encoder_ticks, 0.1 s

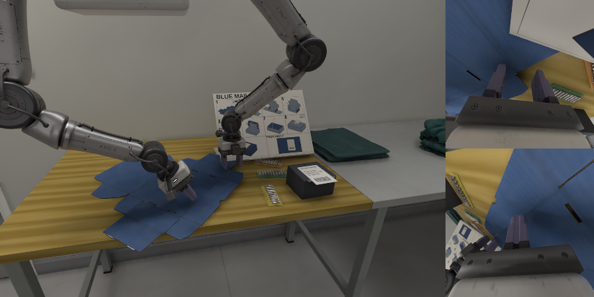R joints 19 8 -105 77 15 -31 -89, 111 124 42, -6 56 -83, 14 -82 -56, 0. L joints -8 51 -97 98 -18 -49 -64, -77 290 40, 0 0 -100, -16 99 0, 50. Torso joints 647. Base. Camera 771 117 480, -91 15 -40, 16 99 -1
2262,2136,849,2922,2223,1691,1031,0,1956,2625,940,3159,1840,1486,1322,50,647,0,0,2048

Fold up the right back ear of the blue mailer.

2237,2082,885,2825,2222,1791,1051,1,1953,2632,921,3144,1812,1500,1313,50,647,0,0,2048
